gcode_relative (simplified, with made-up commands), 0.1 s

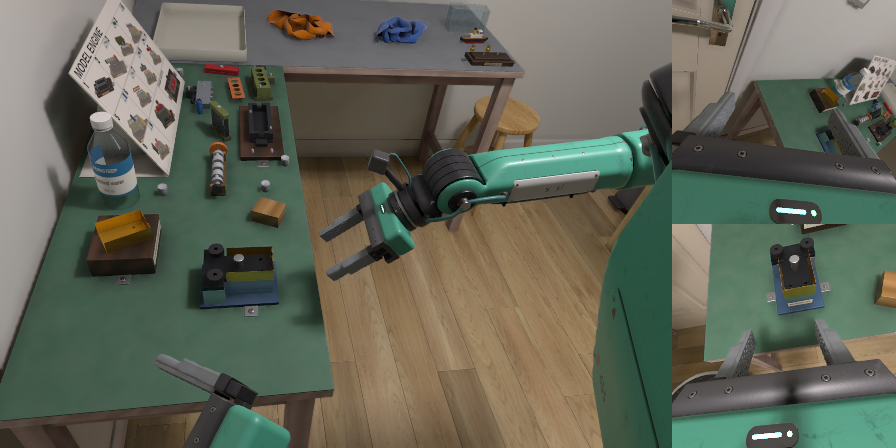R 387 -360 829, 70 28 -65, 37 -93 0, 70. L 470 27 985, 86 -31 -40, -17 -92 35, 110. Base. Camera 318 155 1379, 10 -72 -69, -97 -23 10

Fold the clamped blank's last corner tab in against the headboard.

T1 G91 G1 X-4.6 Y-1.0 Z7.5
